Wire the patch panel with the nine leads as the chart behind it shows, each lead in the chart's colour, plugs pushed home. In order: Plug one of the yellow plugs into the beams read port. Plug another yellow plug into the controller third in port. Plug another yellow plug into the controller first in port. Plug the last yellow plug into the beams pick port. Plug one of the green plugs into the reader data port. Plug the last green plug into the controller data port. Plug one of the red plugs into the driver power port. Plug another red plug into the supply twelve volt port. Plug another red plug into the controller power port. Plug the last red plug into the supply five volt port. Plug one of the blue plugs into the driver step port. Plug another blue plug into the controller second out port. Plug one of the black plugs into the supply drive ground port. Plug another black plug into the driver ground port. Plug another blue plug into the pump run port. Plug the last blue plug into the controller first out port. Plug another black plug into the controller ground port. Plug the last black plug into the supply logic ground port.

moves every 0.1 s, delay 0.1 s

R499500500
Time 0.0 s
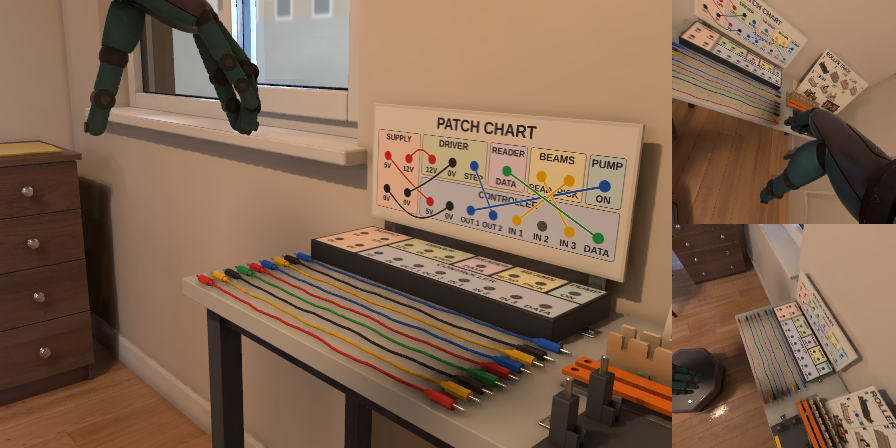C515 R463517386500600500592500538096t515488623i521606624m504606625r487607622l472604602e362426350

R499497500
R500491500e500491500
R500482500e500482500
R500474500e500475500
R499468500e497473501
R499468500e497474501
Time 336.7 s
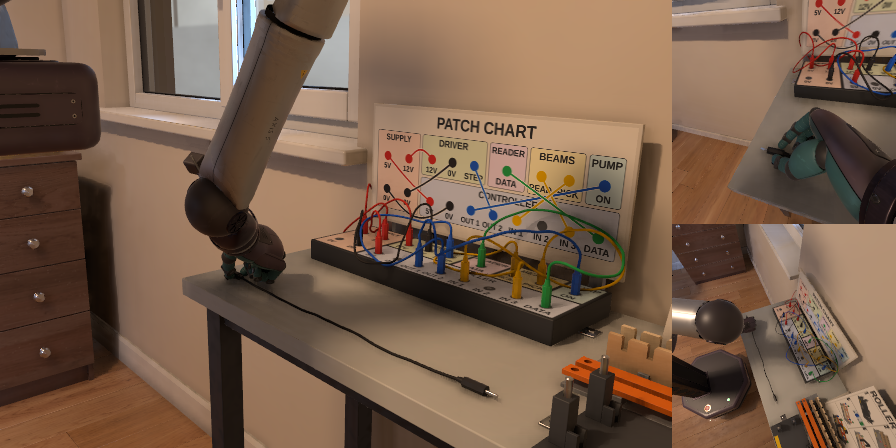C515 R461584487460576550577499563002t517535625i516560626m506544574r490540566l478539559e498470421

Rt498500500i500492500
Rt499503499i501494498
Rt499507497i501490496m500500498r500500498l501501499
Rt500512496i502487495m500500497r500500497l501501497
Rt499512496m500500497
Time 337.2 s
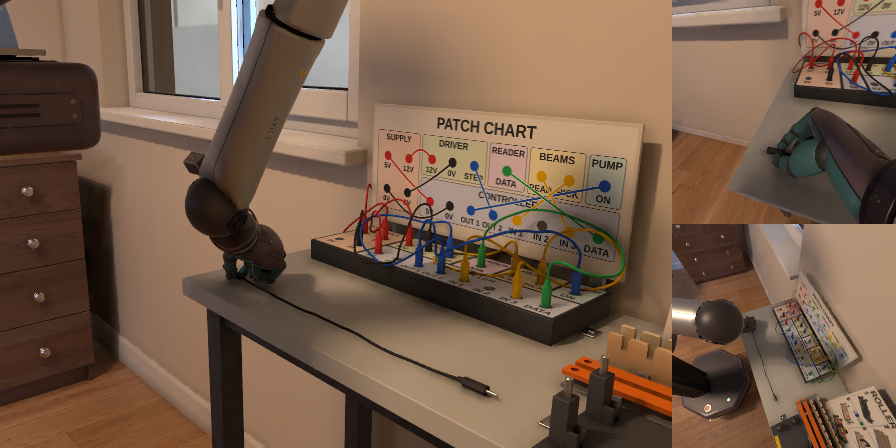C515 R461584487460576550577499563000t517536625i516558626m506544573r490540565l478539559e498470421

R498498500498500500500m500500497r500500497l501500497
R499486502498500498500m500500497r500500497
R504473507497500495500m500500497l500500498
R509461513495500491500t501508498i501491497m500500497r500500497l500500498
R516458520495500488500t501505499i500494498m500500497l500500498
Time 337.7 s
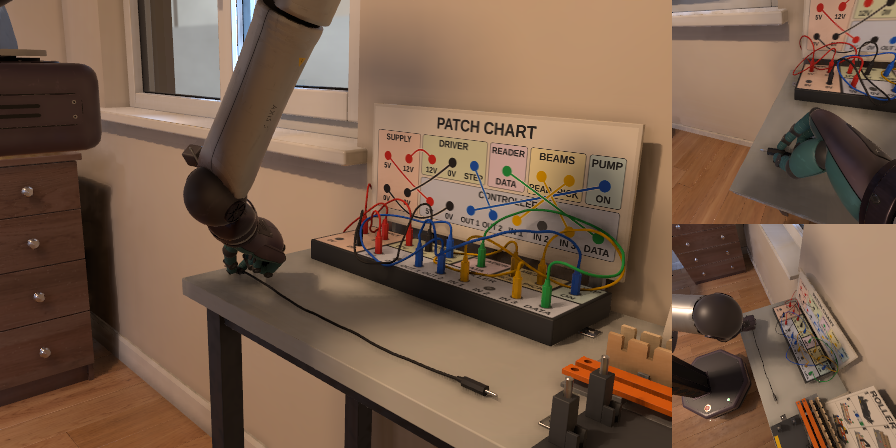C515 R461581488461578549577499563000t515537624i516557626m506544568r490540561l479540555e497465423

R522459524495500487500r500501498l500501499
R530465527498499487500t501506498
R536473528501498489500r500502500
R541486527506497492500
R543499526511497495500m500500501
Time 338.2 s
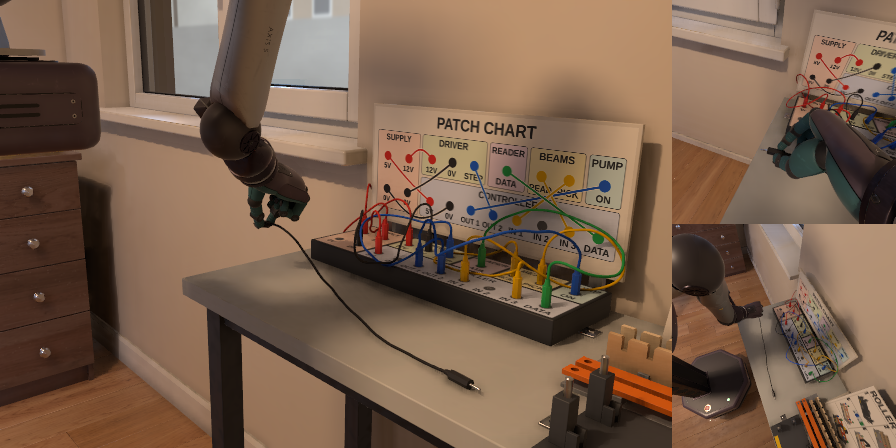C515 R473565498476586544576488564000t516536624i516557626m507544566r490541558l479541553e488444432

R541512523514497499500
R535522519515497502500t501507498i501493498
R526528513513498503500t501509497i501492497m500500499
R516529507510499503500t501510497i502491497m500500498r499500499l500501499
R508522504t501511497i502489497m500500497r499501498l500501498
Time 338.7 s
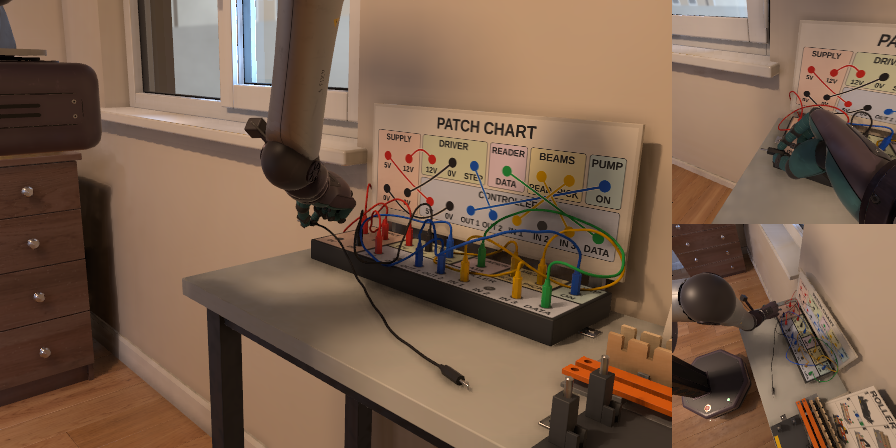C515 R490569509475577558572475564000t516536624i516557626m507544566r490542559l479541553e495459424

R503512501t500511497i502488496
R500504500501500500500t499508498i501491497r500501498
Rt500506499i501493498m500500501r501500500
Rt500506498m500500502r500499501l501499501
Rt500507498r500499502l501499502
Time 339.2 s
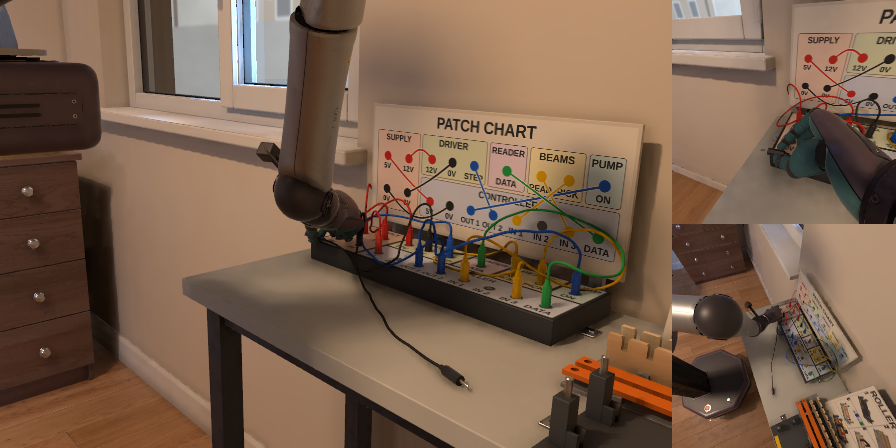C515 R492575510473574562573473563000t515536625i516557626m507544564r490543557l478542551e497468423

Ri501492498m500500502
R500501500t500506498i501493498r500500502
R500502500m500500502l500500501
R501504501
R500505500
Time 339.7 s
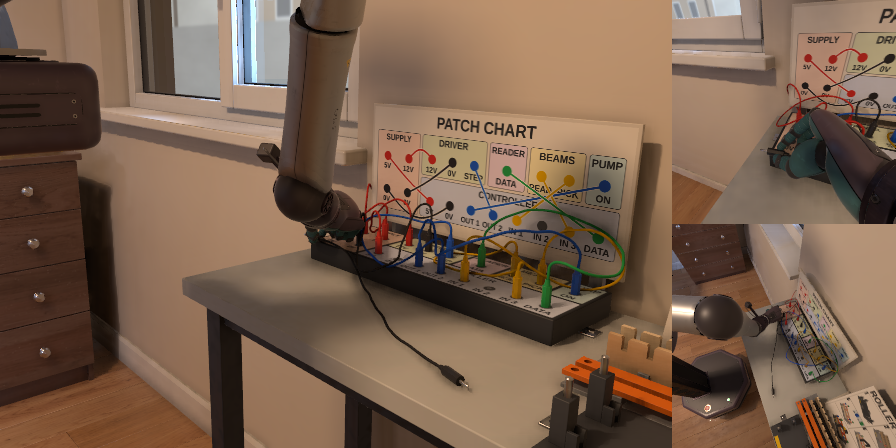C515 R492575511474574562573473563000t516536625i516557626m507544567r490542560l479541554e497468423

R500506500i500494498r500499501l500499501
Rt499505499i500495498m500499501
Rm500499502r500499502l501499502
hold
Ri501495499m500500502r500500502
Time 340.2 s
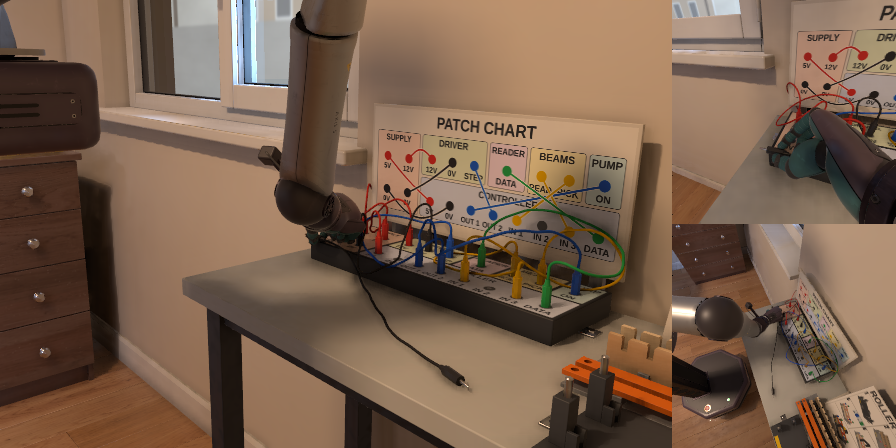C515 R492576511474574562573473563000t517535625i516558626m507544569r490541561l478539555e497469423

Rt499505499l500500501
R497497498500500496500t499509498i501491498
R495486496500500490500t499513496i502487495m500500498r500500498l500501499
R493477494499501484500t499514495i502485494m500500497r500500497l501501498
R493472492499501480500t500511496i502488496m500500497l501501498
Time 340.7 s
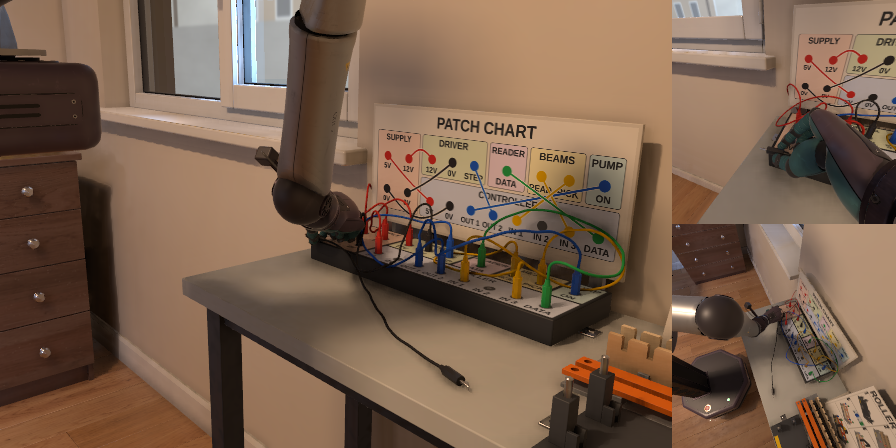C515 R492574510479575562570467563000t516535625i516557626m507544569r490541562l479540556e497466424

R493472491498502478500t500510497i502490497m500500497r500500497l500501498
R495473492497502477500t501511497i502489497m500500497l500500498
R496474492496503477500t501512497i502487496m500500497r500501498l500500498
R498475492496504478500t501514496i502486495m500501498r500501498l500501498
R499476491495505478500t501515495i502485495m500501498
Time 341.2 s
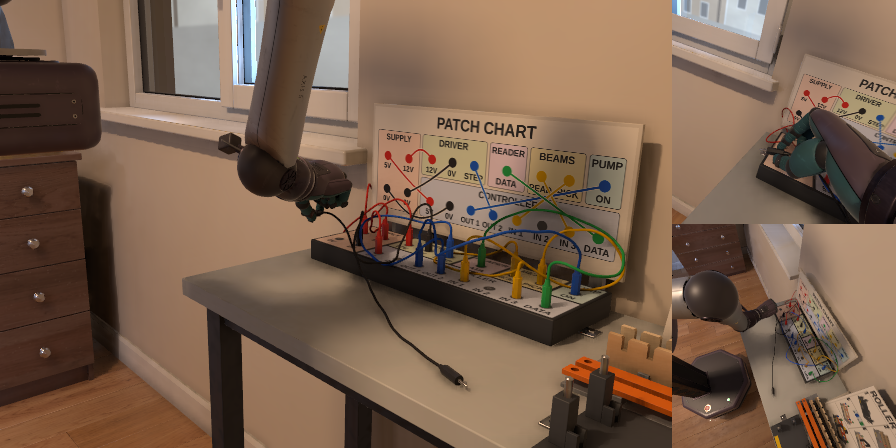C515 R491562507508580559558448563000t515535625i516557626m507544565r490541558l479541553e493455430

R502476491494506479500r499501498
R504477491493507479500l500500499
R506477490492507480500
R507478490490508481500
R510479490489508482500
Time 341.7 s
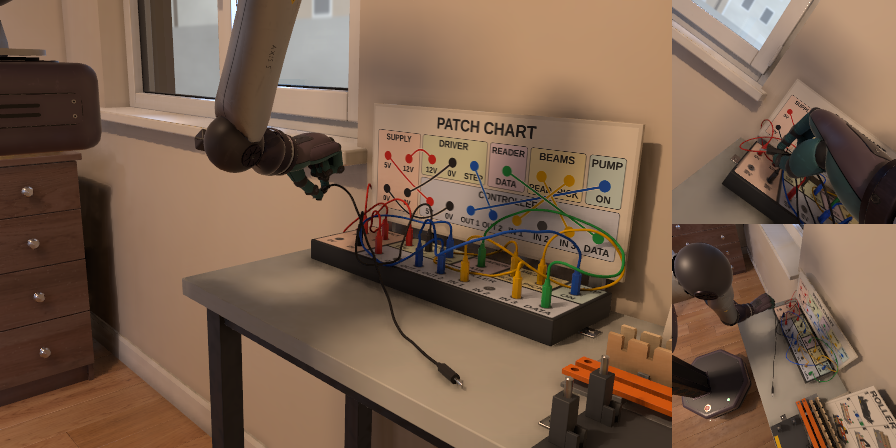C515 R493553503536579550547438563000t515536625i516557626m507545563r490542556l478542551e489448435

R512481490488509482500
R515483489487510484500t500511497i502489496r500501500
R516485490485510486500t500508498i502492497m500500501r500500501l501500501
R518486490483510488500m500500502r500500502
R519490490482509490500i501492498r500499502l501499502e484482509
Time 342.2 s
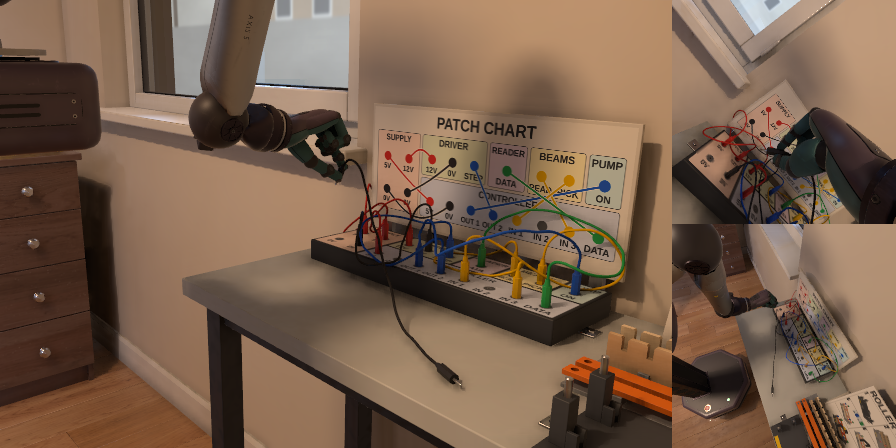C515 R500544498561574529540440569001t515535625i516557626m507545563r490543556l478541551e483440442

R520493491481509492500m500499502r500499502e485484509
R521498492480509494500e486486509
R520501493479508496500
R519507493478506498500t501511497i502490497
R518511494478505500500t501512496i502489496m500501499r500501499
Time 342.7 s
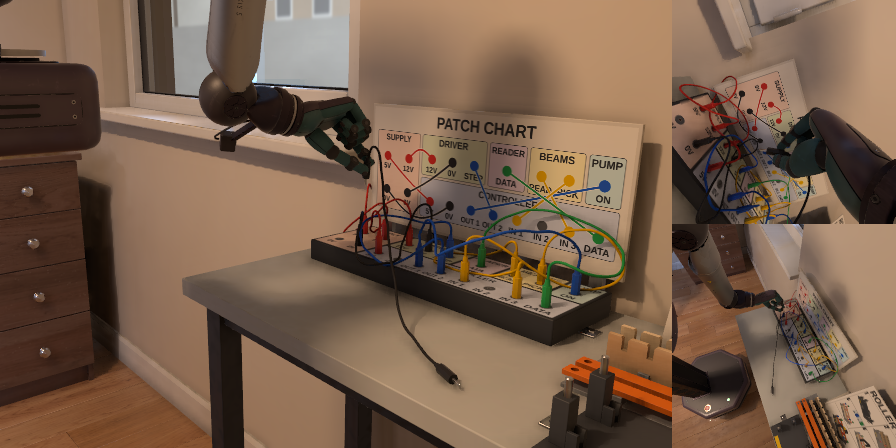C515 R511543492572569496544460580001t515535625i516557627m507544566r490541559l479540553e475432447

R517519495477504502500t501513496i502487495m500501498r500501498l500501499
R516527496478503503500t501514495i502486495
R512536497480501504500t501515495i502485495m500500498r500501498l500501498
R509543497483500505500e507528519
R506544498487500504500e509532517
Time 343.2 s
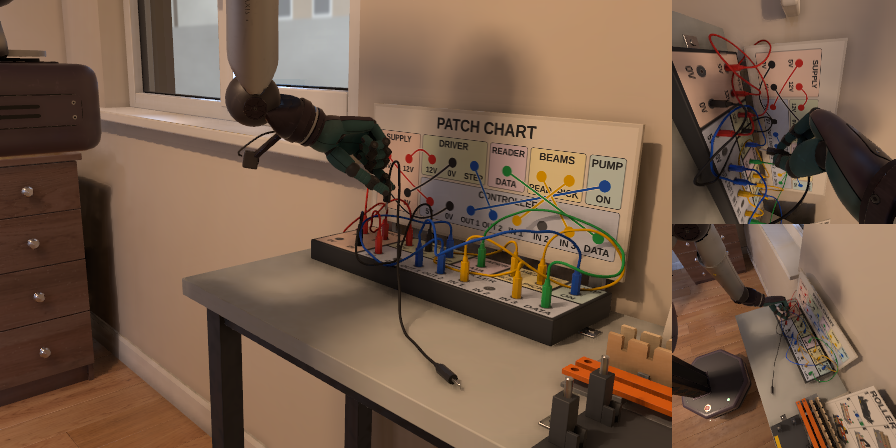C515 R518554490569566470548489587000t515536625i516557626m507545564r490543557l478542551e474438455

R503538499492500503500e509531513
R501527499
R500514499t501513496i502487495
Rt501512497i502488496
R499502498t501513496i502487495
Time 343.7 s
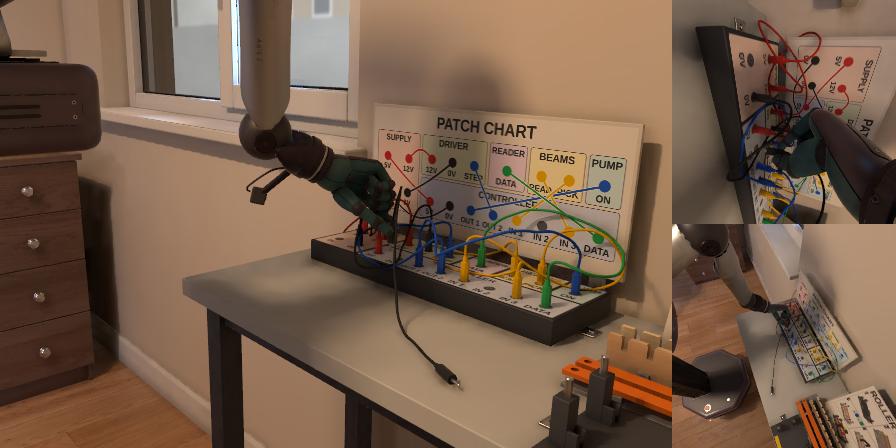C515 R519567490567565463549499587000t515535625i516557626m507545563r490543556l478542551e476446459

Rt501514495i502486495
Rt501515495i502485495
hold
Ri503485495
hold
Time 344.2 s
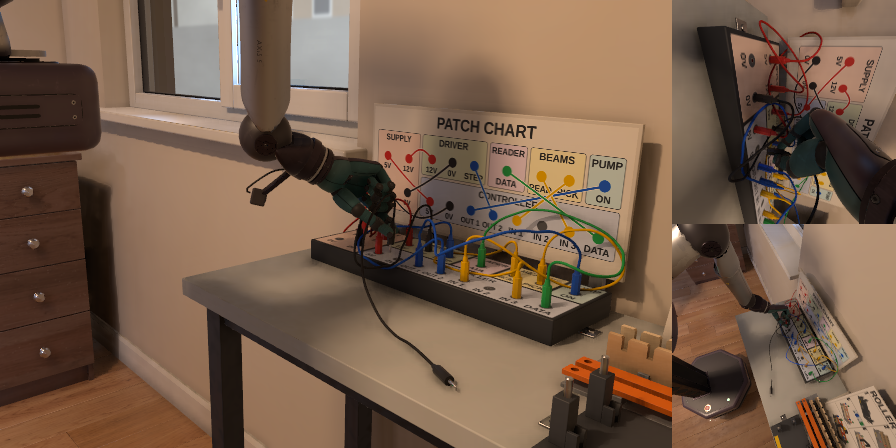C515 R519567490567565464549499587000t515536625i516557626m507545563r490543556l478542551e476446459

hold
hold
hold
hold
R500504498
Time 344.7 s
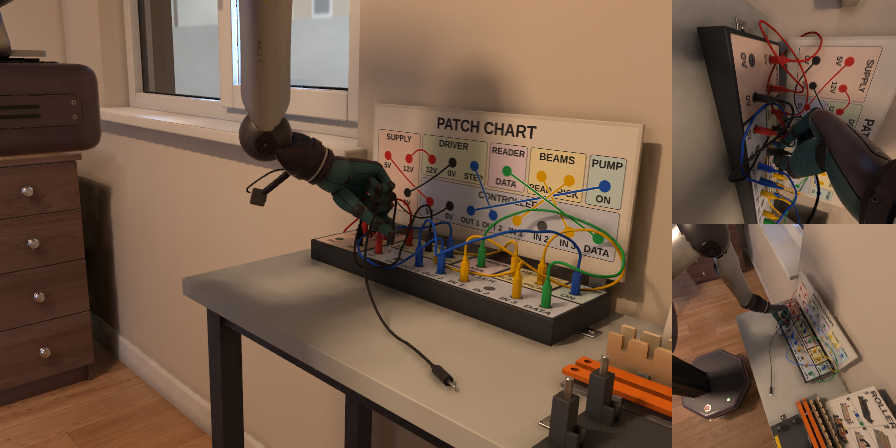C515 R519567490567565464549499587000t515536625i517557627m507545563r490543556l478542551e476446459

R500506499
R501507499
R501505499
R504504497
R508502495
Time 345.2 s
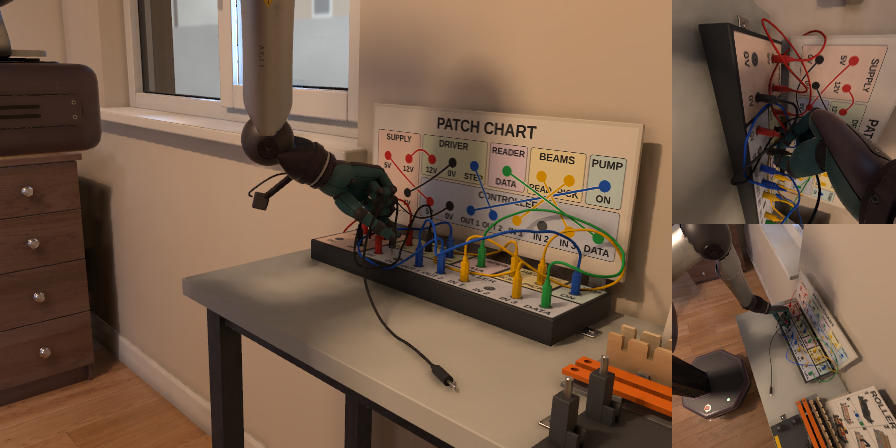C515 R520568490567565464549499587000t515536625i517557627m507545563r490543556l478542551e477448459

R512502494
R514501494
R515500494
R514499495t501511497i501488496
R507498497t501508498i500491497r500500501l500500501
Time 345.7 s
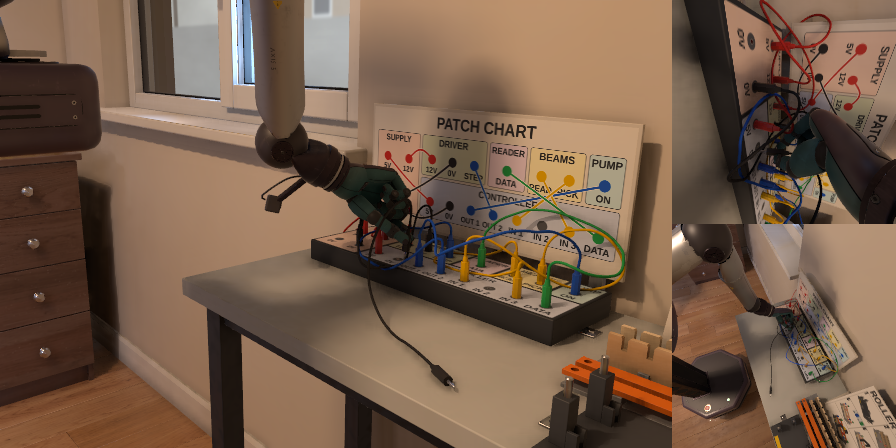C515 R526569488567565463548499587000t514536625i517557627m507545563r490543556l478542551e478449457

R499498499m500500502r500499502l501499502
R491497501
R486498503m500500503r500499502
R487498503
R491499502
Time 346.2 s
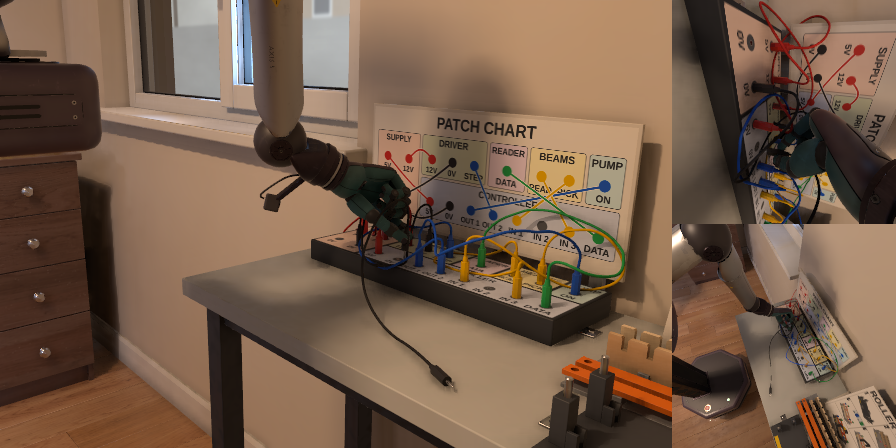C515 R523569488567565463548499587001t514535625i516557626m507545566r490542559l479541553e478448458

R495499500
hold
hold
hold
R499500498506500495500
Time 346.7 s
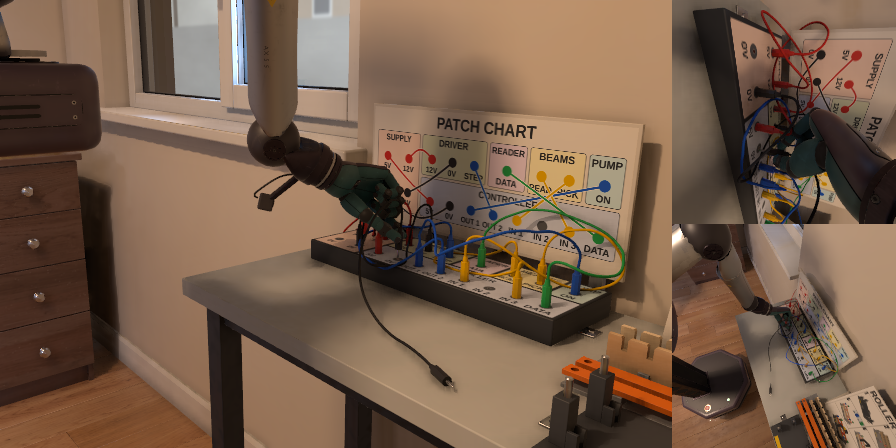C515 R522569489567565463548499587001t514535625i516557626m507545567r490542559l479541553e477448459

R498500497510500491500
R497501497510500492500e508517499
R498501498t501510497l500500501
R499502499502500498500t501509497
R499503499
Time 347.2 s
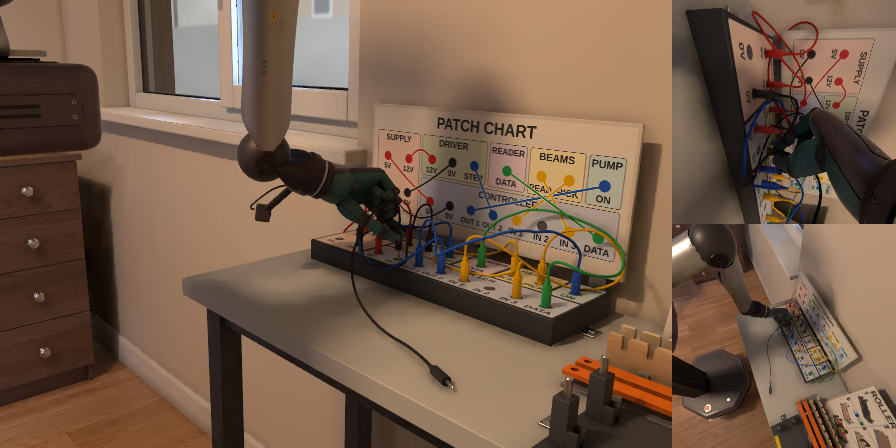C515 R521569489572562470548486587001t514535625i516557626m507545567r490542559l478541554e479453458

R500503499t501509498
R500502499
Rt501511497i502490496l500500499
Rt501512496i502488496m500500499r500501499
Rt502513496i502487496m500500498r500501498l500501498
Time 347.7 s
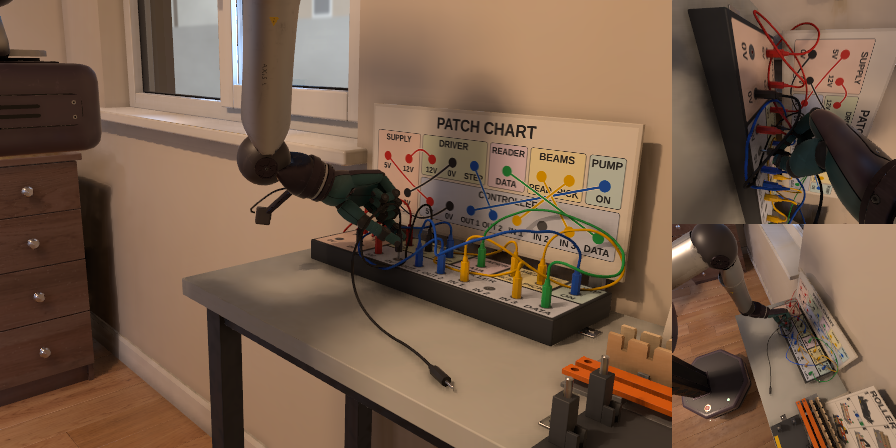C515 R522570489573562470548486587001t514535625i516557626m507545567r490542559l478541553e479453459

Rt502514496i502486496m500500497
R499501498t503523491i504477490m500500499
R498502498t505534484i507466482
R498504497t505537481i507463479m500500499
R497508497r500500499
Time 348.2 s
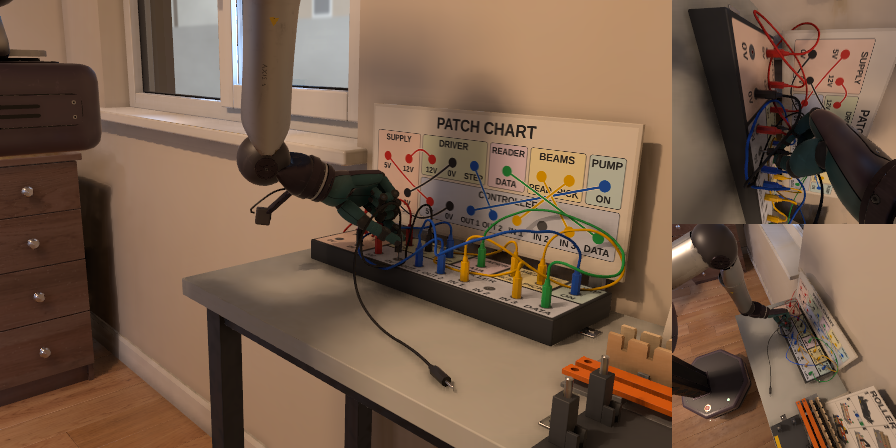C515 R521570489573562470548486587000t514536625i517556626m507545565r490542557l478542552e479454459

R497511497
R496513496t506536482r499501499l500500499
R496513496
R496512496
R496511496
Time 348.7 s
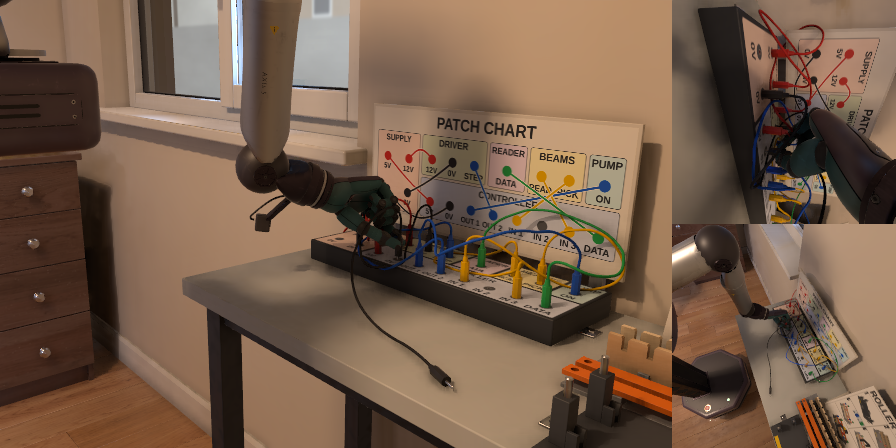C515 R521572489573562470548484586000t512538624i516557626m507545563r490543556l478542551e480456460

R496511495
hold
hold
hold
hold
R496508495
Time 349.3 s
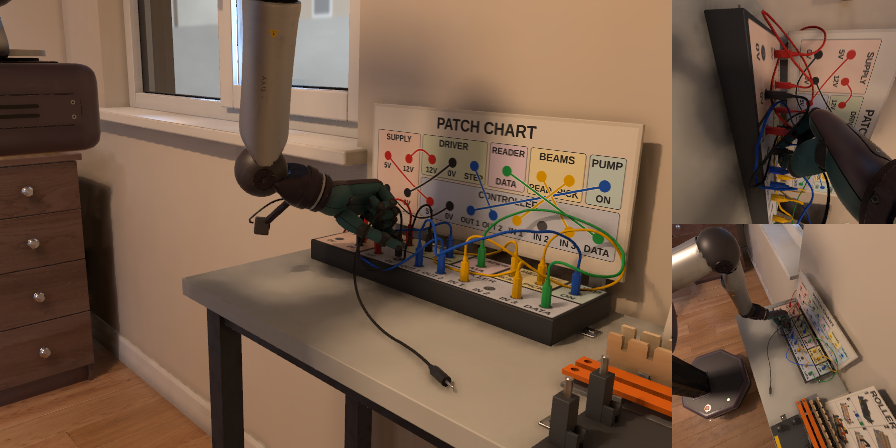C515 R521573489573561470548484586000t508540623i516559627m507545563r489543556l478542551e480457460

R496509494
R495509494
R495509493
hold
hold
